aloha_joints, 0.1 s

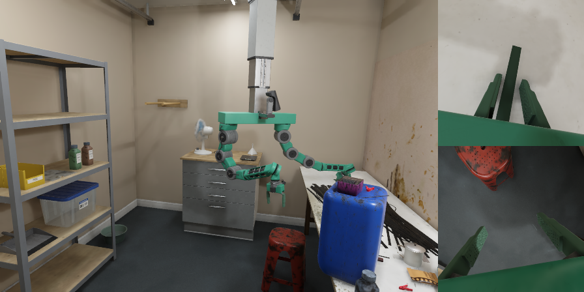R joints -27 -15 48 78 132 138 -146, 401 -10 43, 2 10 -99, 85 53 7, 104. L joints 77 30 21 37 102 103 57, -23 872 8, -68 20 -71, 29 96 0, 35. Torso joints 257. Base. Camera 1933 -898 742, -94 29 -18, 29 96 3
[1.335, 0.518, 0.363, 0.641, 1.788, 1.806, 1.002, 0.34, -0.469, -0.259, 0.844, 1.366, 2.311, 2.410, -2.548, 1.00, 0.257, 0.000, 0.000, 0.000]

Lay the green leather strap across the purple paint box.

[1.337, 0.514, 0.361, 0.643, 1.793, 1.800, 1.006, 0.16, -0.469, -0.260, 0.845, 1.367, 2.310, 2.411, -2.549, 1.00, 0.256, 0.000, 0.000, 0.000]
